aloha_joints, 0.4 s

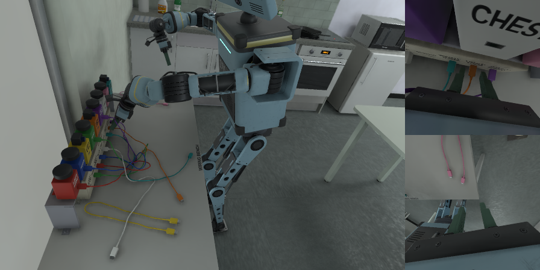R joints 89 82 -83 111 -71 93 -150, 312 -396 205, -32 28 -91, -6 -96 -27, 34. L joints 96 4 -118 67 -119 49 -102, 606 12 58, 51 -4 -86, -9 -100 0, 34. Torso joints 496. Base. Camera 471 1011 798, -23 -75 -62, -97 20 13
[1.677, 0.069, -2.068, 1.168, -2.084, 0.858, -1.772, 0.31, 1.554, 1.428, -1.445, 1.942, -1.233, 1.632, -2.620, 0.31, 0.496, 0.000, 0.000, 0.000]

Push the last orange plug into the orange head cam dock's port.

[1.818, 0.204, -2.021, 1.514, -1.978, 1.054, -1.637, 0.31, 1.554, 1.428, -1.445, 1.942, -1.234, 1.632, -2.619, 0.31, 0.496, 0.000, 0.000, 0.000]
